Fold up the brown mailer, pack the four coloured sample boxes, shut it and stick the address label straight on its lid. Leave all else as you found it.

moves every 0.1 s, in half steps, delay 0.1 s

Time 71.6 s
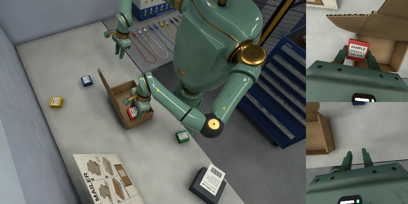C557 R467699451484598487437500577030e481638531 L492701362479597489456501590055e564653327

L458582552502490502500
L476598530500494502500
L492608512
L502596500
L504562498
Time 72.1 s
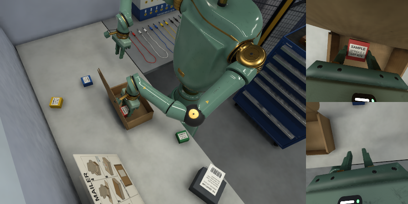C557 R467699451484598487437500577030e481638531 L482723374480597487449501586055e555665342

L504532498
hold
hold
hold
R466512482498504502540 L502506498502500498514
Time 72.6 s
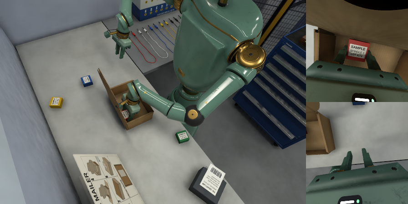C557 R467698451484598487437500577030e481638531 L482732374478597487450501586055e556669344

R430526466496508506540 L502498498502500498513
R412534456496510506529 L502462498
R412532456496512508500 L500418498
R414530458496512508500 L506396498
R414530458496512508500 L516398490
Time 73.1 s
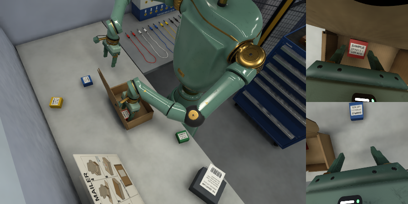C557 R451705443480597486442500582080e477642522 L482724374479597487450500586068e556666341

R412530456496512508500 L540424470500504498500
R414530456496512508500 L562454448500508496500
R414532456494510510500 L566472426502510496500
R420528460494510510500 L554476412502512498500
R450518476 L540478404500510498500
